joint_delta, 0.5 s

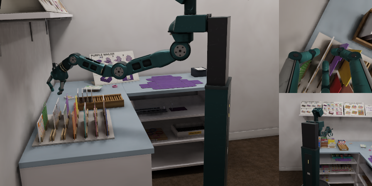R joints -11 66 46 0 -53 157, 801 106 183, 39 -17 -90, -84 -47 -27, 34, tips 0 -25 153, 22 12 152, -22 13 152. Torso joints 579. Base. Camera -273 1531 603, 35 -90 -26, -94 -35 -4

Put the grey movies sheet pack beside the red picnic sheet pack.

R501475495503531498491t500505500i496498500m504498500 B500500500
